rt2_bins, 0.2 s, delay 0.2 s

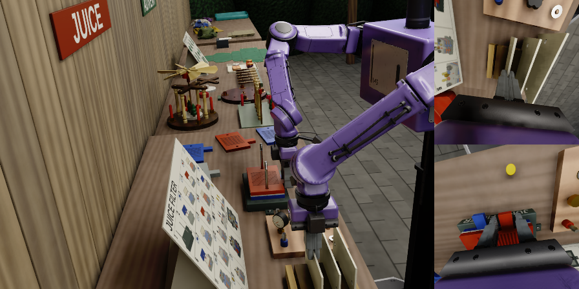R 430 6 910, 0 0 -100, 13 99 0, 38. L 494 398 951, -1 0 -100, -99 14 1, 3. Base. Camera 761 1123 1548, -10 -91 -40, -99 15 -8

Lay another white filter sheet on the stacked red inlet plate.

0 128 99 135 128 128 128 151 131 115 150 127 117 128 255 128 128 128
